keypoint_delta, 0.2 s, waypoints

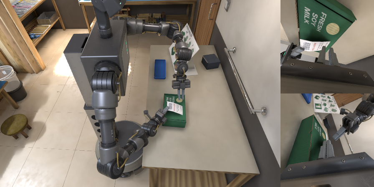R 133 928 711, 60 8 79, 16 -99 -2, 0. L 230 903 779, 4 88 -47, 100 0 8, 12. Base. Camera 1821, -3 74 68, 100 5 0

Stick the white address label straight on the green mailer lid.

R499512499502496500500505501 L496516472 B500500500
